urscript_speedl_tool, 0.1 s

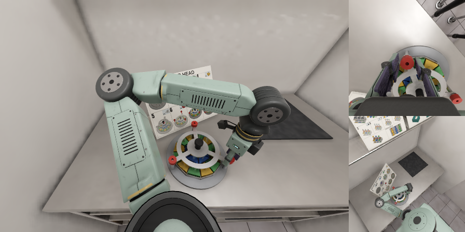R 207 409 209, 0 100 0, -75 0 -66, 38. Base. Camera 508, 0 68 73, 100 0 0

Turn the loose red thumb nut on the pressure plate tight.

speedl(in_tool([0.002, -0.003, -0.001, 0.00, 0.00, -0.04]), a=5)
rq_move(203)
set_base([0.000, 0.000, 0.00])
